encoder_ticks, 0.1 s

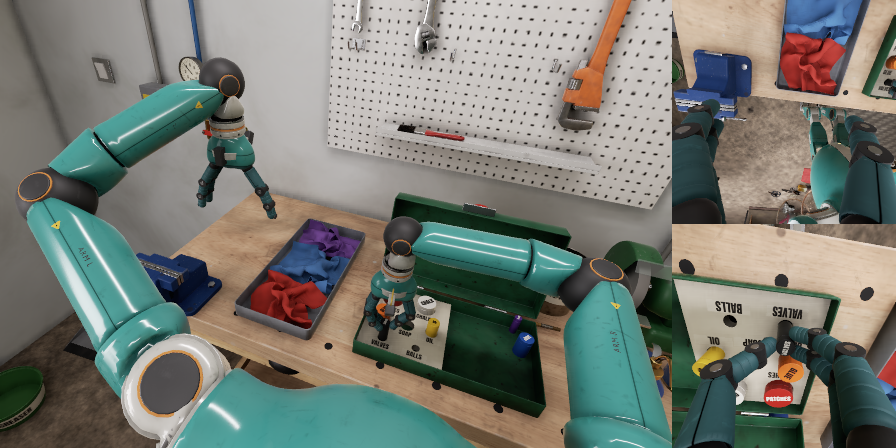R joints 114 37 -74 103 96 -90 -5, 421 25 72, 4 1 -100, -10 99 0, 12, tips 0 -15 145, 12 13 146, -12 13 147. L joints 135 93 -80 97 -63 114 -51, 416 357 297, 0 0 -100, 0 -100 0, 126, tips 0 75 145, 12 -74 147, -12 -74 147. Torso joints 428. Base. Camera -119 7 665, 81 22 -55, 29 -96 5
3341,2471,1210,3223,3138,1028,1990,12,0,-15,145,12,13,146,-12,13,147,3585,3111,1143,3152,1334,3350,1463,126,0,75,145,12,-74,147,-12,-74,147,428,0,0,2048

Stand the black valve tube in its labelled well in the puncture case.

3336,2470,1207,3225,3132,1031,1991,0,0,-9,143,12,9,144,-12,8,145,3585,3111,1143,3152,1334,3350,1463,126,0,75,145,12,-74,147,-12,-74,147,428,0,0,2048
